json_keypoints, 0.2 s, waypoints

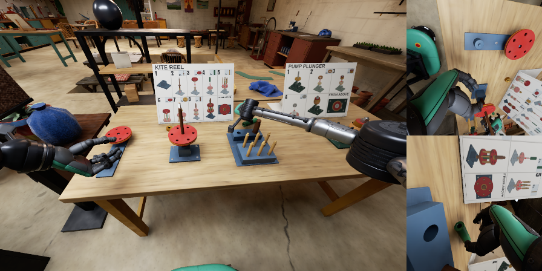R 734 -294 832, 28 -65 -71, 92 40 0, 30, tips 15 16 124, 15 79 125, 6 43 74, -10 40 66, -22 39 60. L 479 239 932, 67 -73 -13, 9 -10 99, 32, tips 16 -24 124, 24 -70 126, 6 -71 125, -10 -40 66, -22 -39 59. Base. Head -5 32. Camera 170 -8 1247, 73 -7 -68, -9 -100 2
{"right": {"points": [700.1, -215.6, 916.5, 710.6, -303.6, 831.7, 756.7, -283.6, 831.6], "thumb": [15.1, 15.7, 123.9], "index": [15.3, 78.6, 125.3], "middle": [5.8, 43.4, 74.4], "ring": [-9.9, 40.0, 66.1], "little": [-21.6, 38.6, 59.9]}, "left": {"points": [397.6, 325.8, 948.7, 480.8, 236.1, 958.0, 476.2, 241.3, 906.9], "thumb": [15.5, -23.7, 123.8], "index": [24.0, -70.0, 125.6], "middle": [6.2, -70.6, 124.9], "ring": [-10.0, -40.4, 65.7], "little": [-21.7, -38.8, 59.3]}, "base": [0.0, 0.0, 0.000], "head": [-0.087, 0.560]}

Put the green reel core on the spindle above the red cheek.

{"right": {"points": [700.3, -215.6, 905.1, 710.7, -303.5, 820.3, 757.0, -283.6, 820.2], "thumb": [15.1, 15.8, 124.0], "index": [15.2, 77.9, 125.4], "middle": [5.6, 43.5, 73.9], "ring": [-9.7, 40.1, 66.2], "little": [-21.4, 38.6, 60.0]}, "left": {"points": [397.6, 325.8, 948.6, 480.8, 236.1, 958.0, 476.2, 241.3, 906.8], "thumb": [15.7, -24.1, 123.8], "index": [23.9, -69.8, 125.6], "middle": [6.2, -69.8, 124.8], "ring": [-10.0, -39.7, 65.2], "little": [-21.5, -38.8, 59.1]}, "head": [-0.084, 0.558]}
